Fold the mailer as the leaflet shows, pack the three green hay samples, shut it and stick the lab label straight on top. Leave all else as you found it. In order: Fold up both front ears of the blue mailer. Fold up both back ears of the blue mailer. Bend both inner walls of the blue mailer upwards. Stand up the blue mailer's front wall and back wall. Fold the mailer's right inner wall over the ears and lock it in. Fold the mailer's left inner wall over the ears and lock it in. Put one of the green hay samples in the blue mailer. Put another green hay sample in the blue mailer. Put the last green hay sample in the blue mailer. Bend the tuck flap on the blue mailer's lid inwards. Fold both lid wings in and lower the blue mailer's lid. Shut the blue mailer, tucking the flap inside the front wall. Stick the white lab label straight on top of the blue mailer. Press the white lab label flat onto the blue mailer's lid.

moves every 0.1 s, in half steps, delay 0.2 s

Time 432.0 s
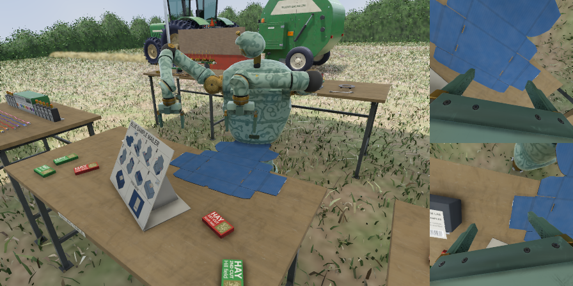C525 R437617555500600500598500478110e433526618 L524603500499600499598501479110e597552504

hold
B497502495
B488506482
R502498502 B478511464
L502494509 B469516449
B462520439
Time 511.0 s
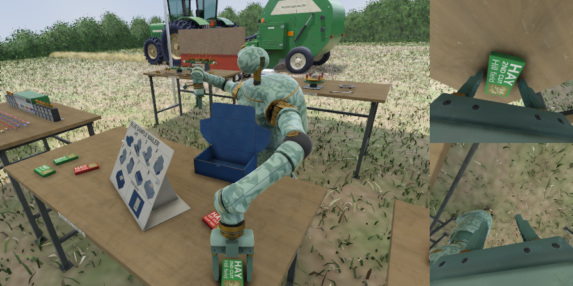C525 R469617645500600500472500596060e516591692 L506653360498595469600500494077e562585423

hold
L502498500500500500497
hold
L500500500500500500497
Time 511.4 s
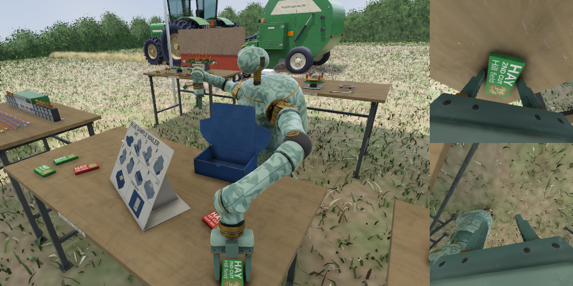C525 R469617645500600500472500596060e516591692 L506653361498595469600500494071e562585423

L500500500
L500498500500500500497
hold
L502498500500500500497
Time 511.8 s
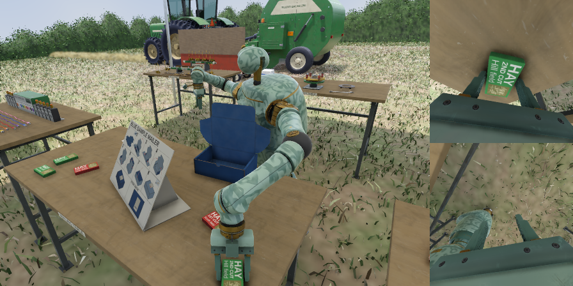C525 R469617645500600500472500596060e516591692 L506653361498595469600500494065e561585423

hold
L500500500500500500497
hold
L500500500500500500497
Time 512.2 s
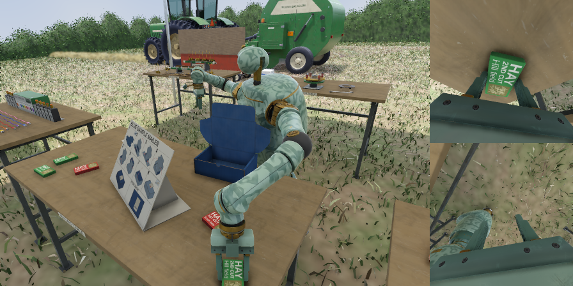C525 R469617645500600500472500596060e516591692 L506653361498595469600500494059e562585423

hold
L502500500500500500497
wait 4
L500462500
L500424502
L501410516500492500500
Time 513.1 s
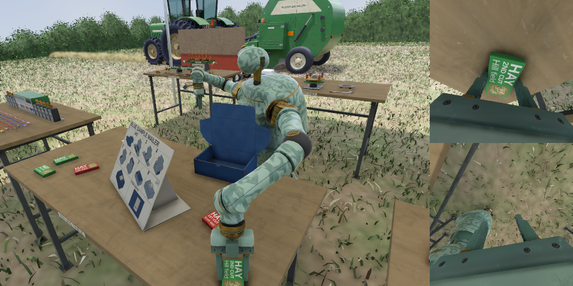C525 R469617645500600500472500596060e516591692 L506653361499595469600499494058e562585423

L503420535500482500500
L504444566500464500500
L508464596500444500500
L509476612500436500500
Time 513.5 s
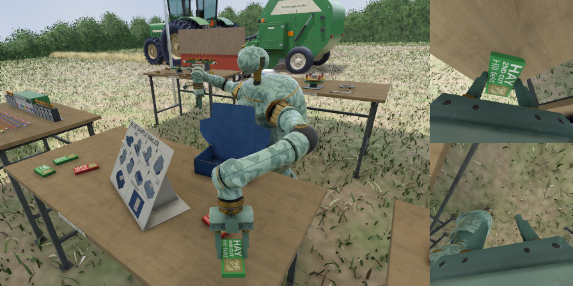C525 R469617645500600500472500596060e516591692 L506635366501595469600500503058e565580423

L508480616500434500500
L507484618500434498500
L509484621500434498500e489484506
L509486621502434498500e489482506
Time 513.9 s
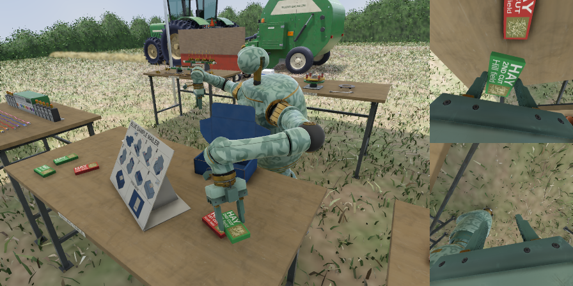C525 R469617645500600500472500596060e516591692 L508630389514595472588501547058e570578423

L509490621502434500500
L507494620500434498500
L504496622500434498500
L504498624502434500500
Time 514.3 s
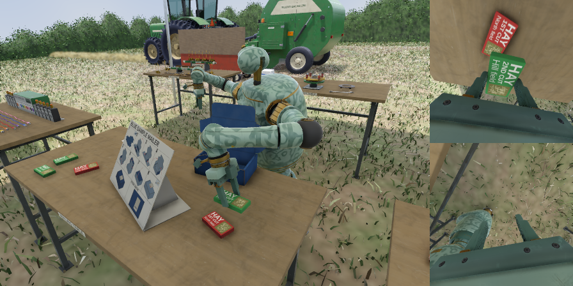C525 R469617645500600500472500596060e516591692 L509628414525595482556501583058e568575423

L506500622502434500500
L506500622502432498500
L504500624502432498500
L502500623502434500500
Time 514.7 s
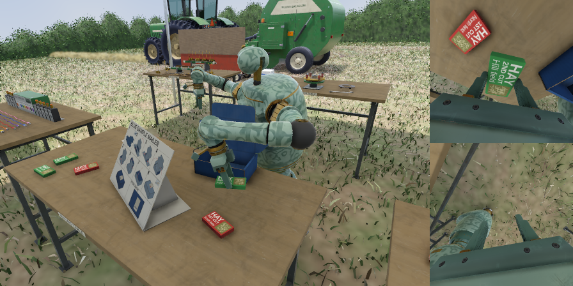C525 R469617645500600500472500596060e516591692 L510627440530595496512501599058e564576424

L502500623502434500500
L502500623502434498500
L502500623502434498500e464518507
L502500623502434500500
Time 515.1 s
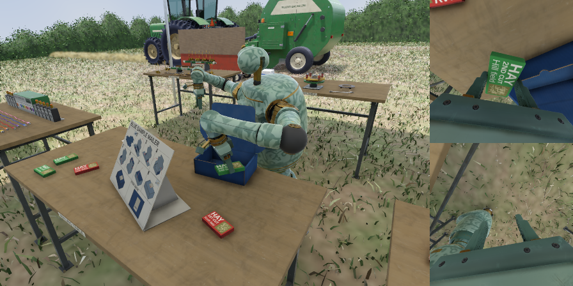C525 R469617645500600500472500596060e516591692 L510627462529595509470501595058e558580424

L502500623502434500500
L501500621502434498500
L500498615502438498500
L500498574504460499500
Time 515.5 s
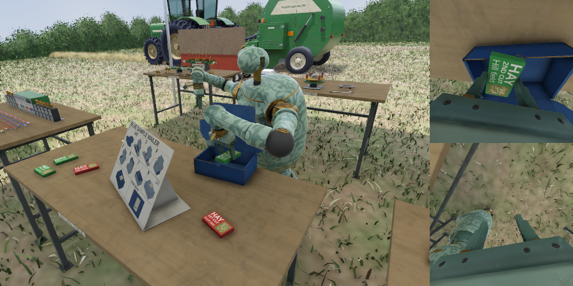C525 R469617645500600500472500596060e516591692 L509627491520595522425501566058e549584426

L502500529504484499500
hold
hold
L499530506500498500500
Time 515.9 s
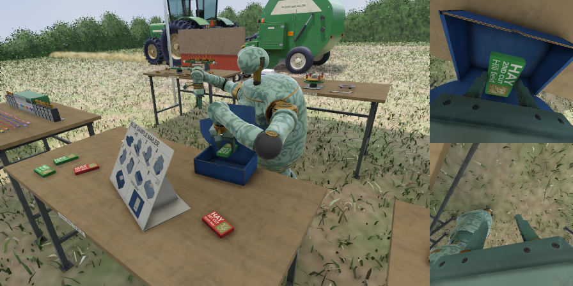C525 R469617645500600500472500596060e516591692 L509627503515595527411500546058e540587429

L496562509
L496576509500496500500
L496574509
L498564508500498502500
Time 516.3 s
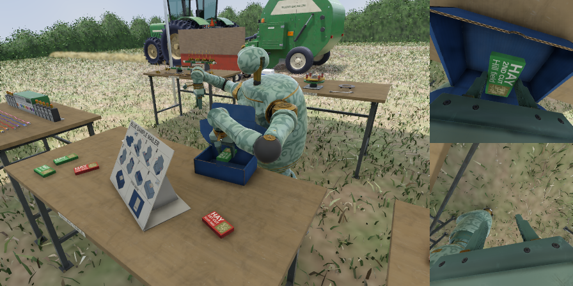C525 R469617645500600500472500596060e516591692 L508636505515595528411501545058e540591429

L499552506500498502500
L500542502
L500532500500498500518
L502516500
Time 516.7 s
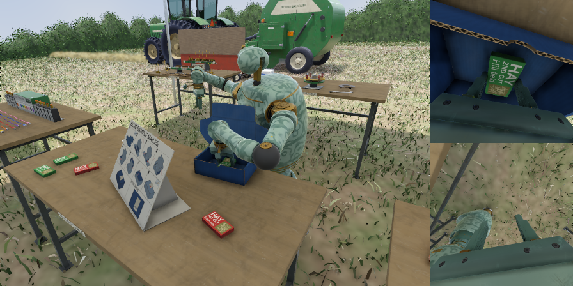C525 R469617645500600500472500596060e516591692 L508649506514595528410500544058e540598430

hold
L500500500
hold
hold
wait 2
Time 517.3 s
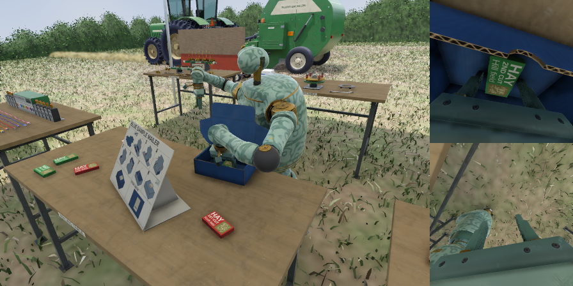C525 R469617645500600500472500596060e516591692 L507653506514595528410500543076e540600430

R463514531500514500506 L500466500e499476496
R423530563500530500512 L500432500
R407538578500536500500 L500420502
R407538578500536500507 L502422500
R405536578500536502500 L502422500
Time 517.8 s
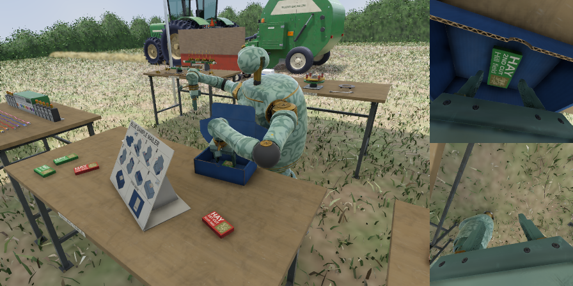C525 R461621651500600500482500598072e515590692 L507646506513595528410500543076e539596430

R405536578500538502506 L498426491500502500500
R405536580502538502500 L484450450497508503500
R405536578502536502506 L476474403495516505500
R408536576502536502500 L496486378492518507500
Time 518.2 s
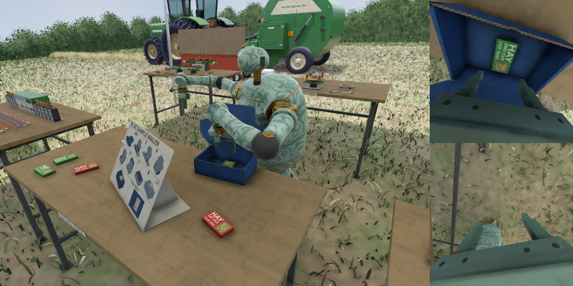C525 R438630670501600499513501599085e508586689 L507628504513595527410500544076e538588430

R413534573502534502500 L524490372490518508500
R445520547502522502500 L543490374490518508500
R480506518 L555490377490518506500
R497498503501502504500 L565490381490518506500
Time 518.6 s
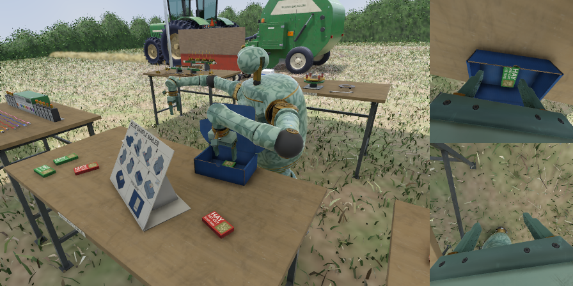C525 R421637684501600499535500594091e493580680 L507625482511597522416498554076e555584424

L572490387490518506500
L580490395491516504500
L587490400491516504500
L596490408490518506500
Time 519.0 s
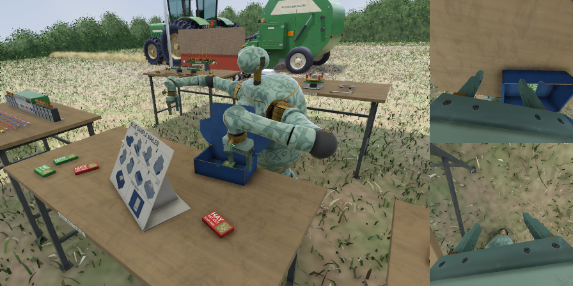C525 R418638686500600500538500592091e491580679 L520623457508599515423497564076e581584423

L604490416490518506500e615520543
L610490428490518506500e616504558
L615488439490518506500e618492570
L619484468489520506500
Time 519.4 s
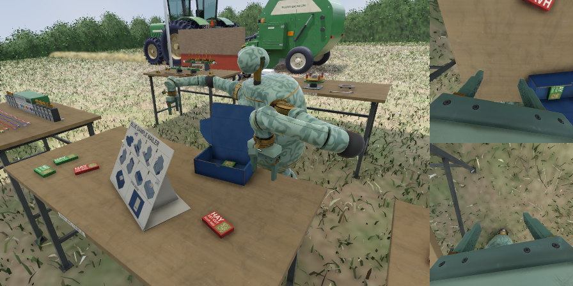C525 R418638686499600500538500592091e491580679 L543620436504600508433497574076e606588430

L613484498489520506500
L572492507493514503500
hold
L502500498
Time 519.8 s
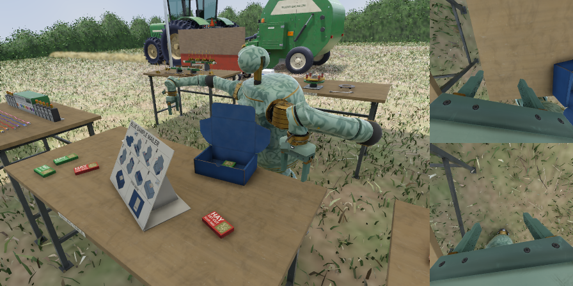C525 R419638686499600500538500592091e491580679 L566617431499600501444499583076e630587448

hold
hold
hold
B500499501
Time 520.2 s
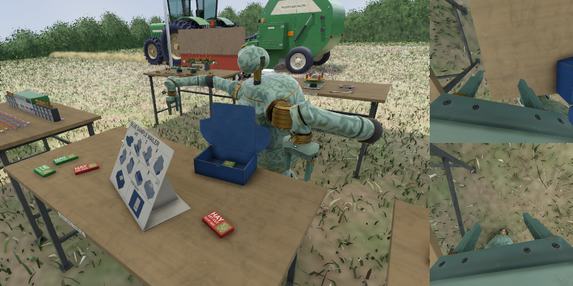C525 R418638686499600500538500592091e491580679 L567617431500600500445500583076e633586451

B501495505
B501489512
B502483519
B503477524
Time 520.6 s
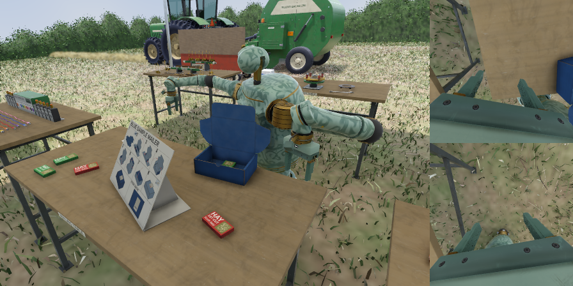C525 R417638685499600500537500593091e490580679 L568618432500600501444500583076e633586452

R500500500 B504471530
B504466536
B505461541
B506457546
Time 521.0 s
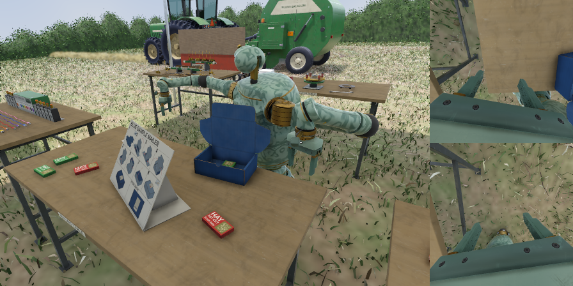C525 R403638681499600500530500595091e478580681 L574617441500600501438500578076e637586464

B507452551
B507448555
B508445559
B509442562
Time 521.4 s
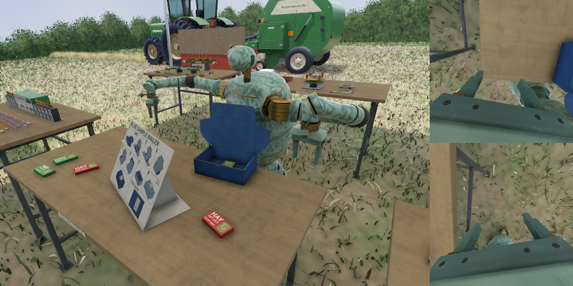C525 R380638672499600500516500599091e456580682 L584617459500600500427500568076e642586489

B510439566
B510436568
B510435569
B511434570
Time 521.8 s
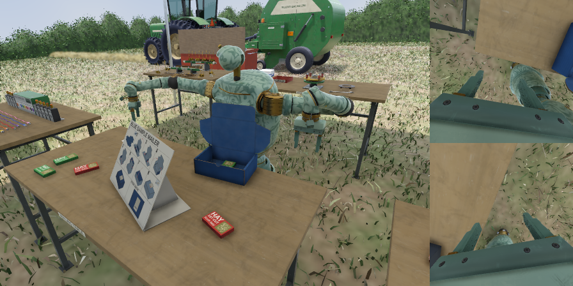C525 R352638655500600500497500600091e425580679 L593617484500600500415500553076e644586523

B511434570
B511434571
B511434571
B510435569
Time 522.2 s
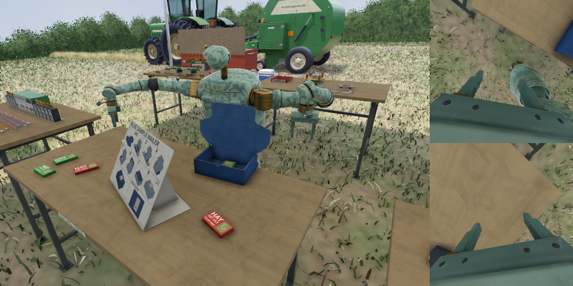C525 R326638629500600500476500597091e392580668 L596617513500600500406500534076e639586562

B510436567
B510439565
B509442562
B508445560
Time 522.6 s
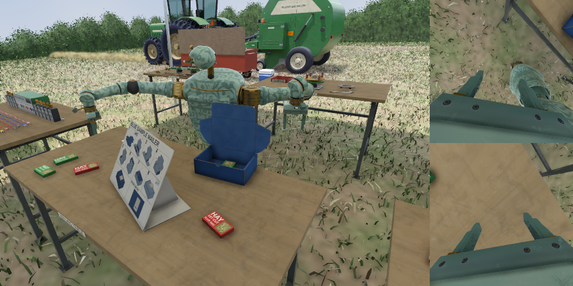C525 R307638604500600500459500591091e362580651 L595617538500600500401500517076e625586599

B508448556
B507451552
B506456546
B505461542
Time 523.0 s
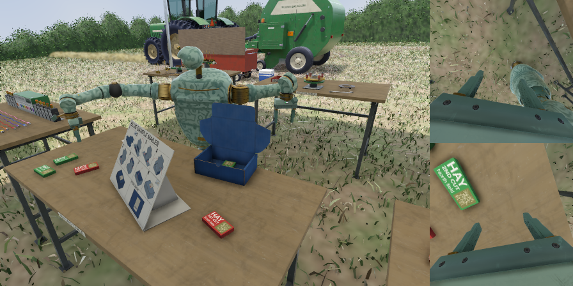C525 R293638572500600500442500581091e340580632 L588617565500600500400500497076e608586628

B505466537
B504471531
B503476525
B502481519
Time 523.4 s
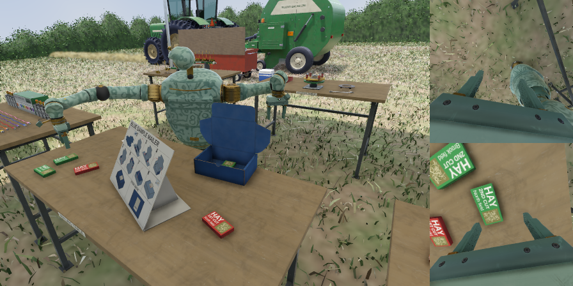C525 R288638552500600500432500574091e326580616 L581617580500600500401500485076e592586646

B501488513
B500494506
hold
hold
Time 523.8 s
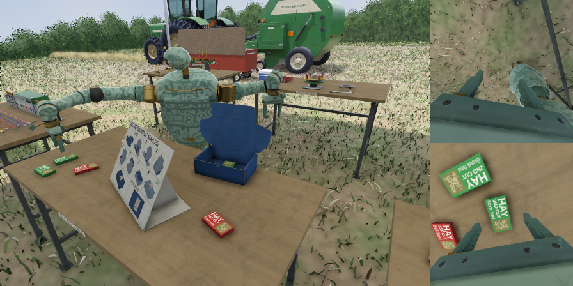C525 R286638543500600500429500570091e320580607 L577617586500600500402500480076e584586654

hold
R502504500
R508528502
R514554501500502500497
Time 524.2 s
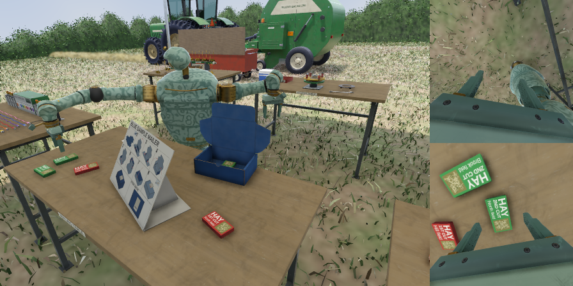C525 R286638543500600500429500570091e320580607 L577617586500600500402500480076e584586654

R514562503
R512556503500502500500
R509546504
R507538506
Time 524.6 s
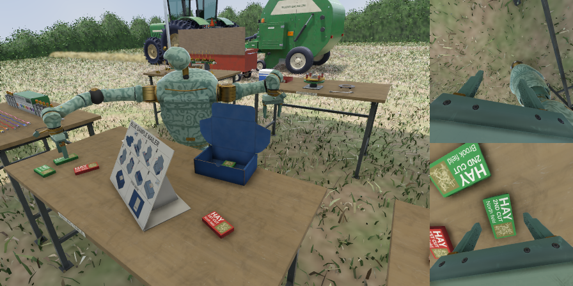C525 R288649543500600500429500571091e319583608 L577617586500600500402500480076e584586654

R503522505500500500497
R502506502500500500497
R500498500500500500497
R500498500500500500497
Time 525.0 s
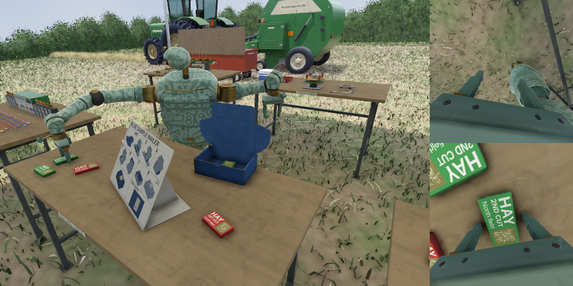C525 R289656544500600500430500571085e319586609 L577617586500600500402500480076e584586654

R500500500500500500497
R500500500500500500497
R500498502500500500497
R500498502500500500497
